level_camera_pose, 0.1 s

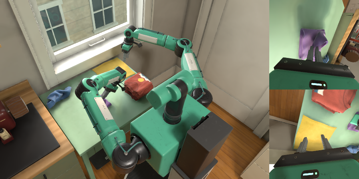R -58 998 1225, -16 98 -14, -32 -19 -93, 49. L -212 1107 928, -57 66 -49, -48 -75 -44, 7. Base. Camera 1912, 0 74 67, 100 -1 0
R485750556484598486468481407049 L447777482443566451452425456007 B500500500

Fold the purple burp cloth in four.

L448779483440562449454421458007
